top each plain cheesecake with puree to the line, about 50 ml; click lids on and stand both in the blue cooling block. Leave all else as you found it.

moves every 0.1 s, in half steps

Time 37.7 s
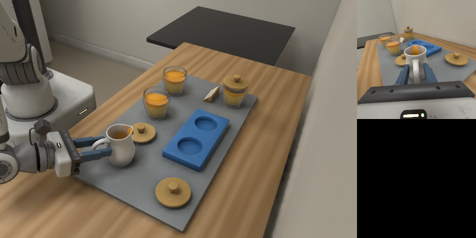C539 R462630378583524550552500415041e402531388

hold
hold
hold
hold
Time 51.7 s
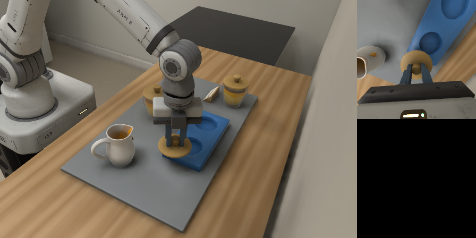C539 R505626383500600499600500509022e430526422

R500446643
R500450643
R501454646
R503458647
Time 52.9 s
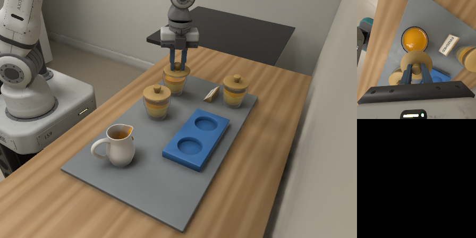C539 R506615453500600500600500509022e420518448

hold
R498500517
R497502535
R497510553
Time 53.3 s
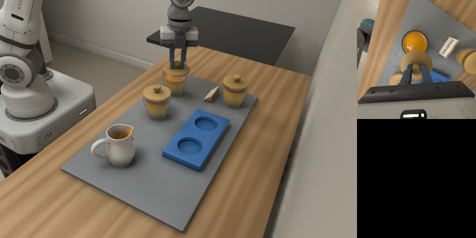C539 R506615457500600500600500509022e420518449

R496518559
R495528552
R496534537
R499534518
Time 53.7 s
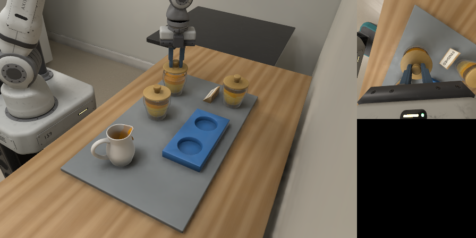C539 R505620467500600500600500509022e422519453

R499530506
R499524502
R500524500
R500528500
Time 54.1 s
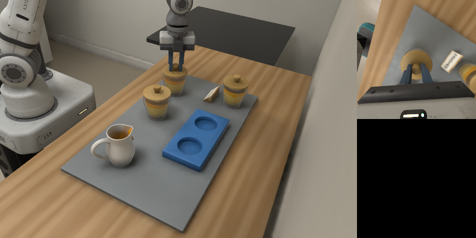C539 R505624468500600500600500509022e424520454

R500532500
R500528500
R500520500
R500508500
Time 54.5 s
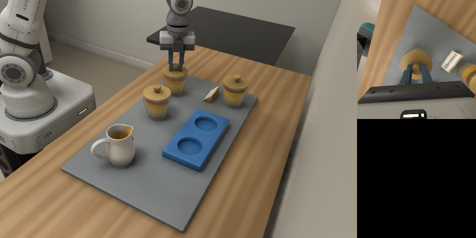C539 R505624468500600500600500509022e424520454

R500494500
R500486500
R500480500
R500482500
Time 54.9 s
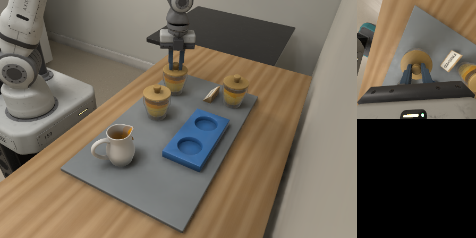C539 R505622468500600500600500509022e423520453

hold
hold
R498498499
hold
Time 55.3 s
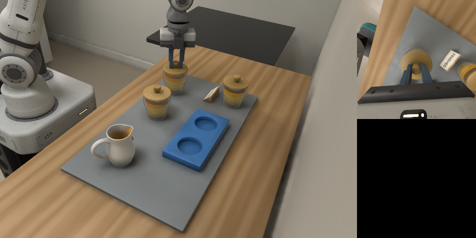C539 R505621468500600500600500509022e423519453

R500504500
R500508500
R500512500
R500510500500500500524
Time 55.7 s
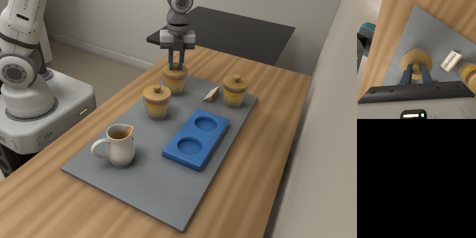C539 R505623468500600500600500509022e424520453

hold
hold
hold
hold
